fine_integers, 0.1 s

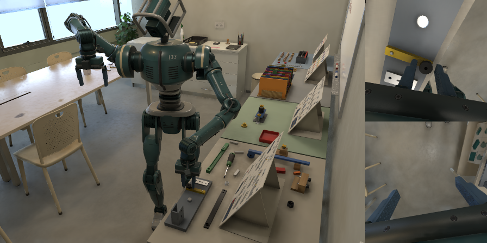R 389 -253 485, 0 0 -100, 0 100 0, 110. L 516 195 49, 0 -1 -100, -9 -100 1, 35. Base. Camera 1547 382 925, -87 -17 -46, -18 98 -3
38946,-25326,48497,-3,-31413,-12,11000,51580,19532,4878,31302,-1358,-50,3531,0,0,0

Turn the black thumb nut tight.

38947,-25325,48496,-2,-31412,-12,11000,51531,19621,4878,31278,1785,-37,3531,0,-14,-1
